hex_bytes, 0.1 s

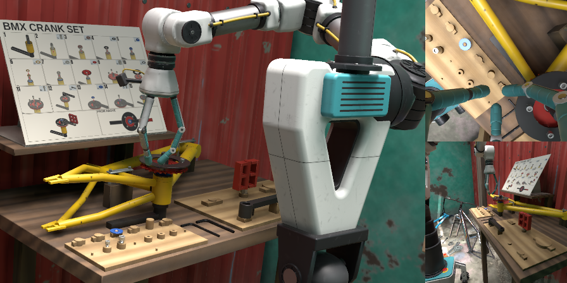R -94 362 1389, 0 100 0, 42 0 91, 19, tips 0 -16 199, 14 8 199, -14 8 199. Base. Camera 531, 2 22 98, 99 -11 0

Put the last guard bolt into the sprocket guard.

83374A8267FE8025C5E36800800800800800800800800800800800800
